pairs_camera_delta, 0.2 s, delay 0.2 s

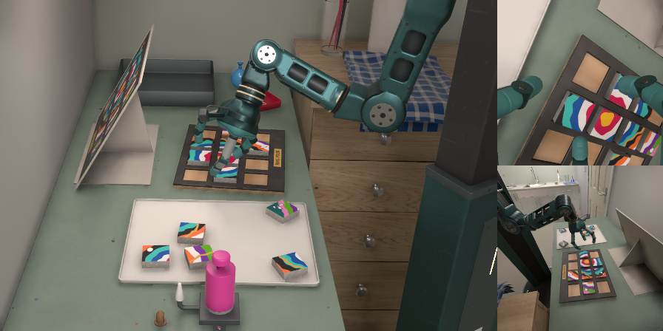R -68 -26 1576, -42 65 63, 6 -67 74, 87, tips 0 -52 152, 45 26 152, -45 26 152. Base. Camera 850, 5 -87 -50

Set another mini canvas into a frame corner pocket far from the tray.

position x=-12 y=+68 z=-112 rotation rx=-1.4 ry=+19.8 rz=+10.2 grip=+1 thumb thumb_x=+0 thumb_y=+0 thumb_z=+0 index index_x=+0 index_y=+0 index_z=+0 middle middle_x=+0 middle_y=+0 middle_z=+0 | base forward=+0 left=+0 turn_left=+0.0
